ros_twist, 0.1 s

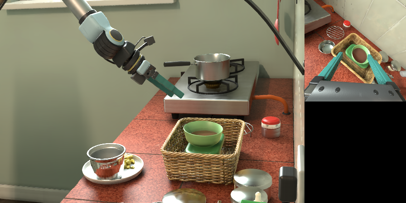R 368 -759 219, 25 -69 -68, -81 -53 23, 80. Camera -880 -1079 627, 91 28 -32, 28 -96 -7

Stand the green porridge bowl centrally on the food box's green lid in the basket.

finished: true
